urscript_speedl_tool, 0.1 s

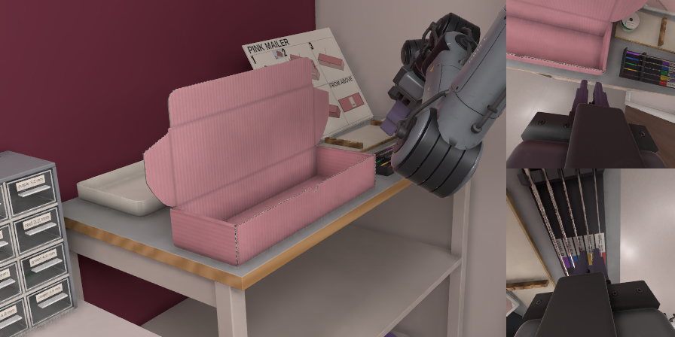R 376 432 1500, 0 100 0, 78 0 -62, 12. L 253 316 1206, -44 83 36, 63 0 78, 14. Base. Camera 464, -2 31 95, 100 5 0

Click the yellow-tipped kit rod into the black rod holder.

speedl(in_tool([0.000, 0.000, 0.000, -0.01, -0.03, -1.11]), a=5) # right
rq_move(255) # right
speedl(in_tool([0.000, 0.000, 0.000, 0.00, 0.00, 0.00]), a=5) # left
rq_move(217) # left
set_base([0.000, 0.000, 0.00])
